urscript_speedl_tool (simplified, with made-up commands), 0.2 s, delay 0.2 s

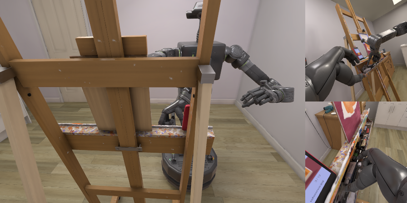R 67 387 506, -3 82 -57, -99 4 11, 61, tips 15 -5 124, 15 98 125, 6 44 74, -10 40 66, -21 39 60. L 413 323 618, -85 51 -9, 43 79 45, 32, tips 15 -23 124, 24 -70 125, 6 -70 125, -10 -40 66, -22 -39 60. Camera 1341, -1 44 90, 100 3 0

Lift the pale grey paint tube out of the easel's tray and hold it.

right: speedl(in_tool([-0.002, 0.000, 0.033, 0.00, 0.00, 0.00]), a=5)
right: rq_move(93)
right: set_thumb([0.000, 0.000, 0.000])
right: set_index([0.000, 0.000, 0.000])
right: set_middle([0.000, 0.000, 0.000])
right: set_ring([0.000, 0.000, 0.000])
right: set_little([0.000, 0.000, 0.000])
left: speedl(in_tool([0.000, -0.001, 0.003, 0.00, 0.00, 0.00]), a=5)
left: rq_move(170)
left: set_thumb([0.000, 0.000, 0.000])
left: set_index([0.000, 0.000, 0.000])
left: set_middle([0.000, 0.000, 0.000])
left: set_ring([0.000, 0.000, 0.000])
left: set_little([0.000, 0.000, 0.000])
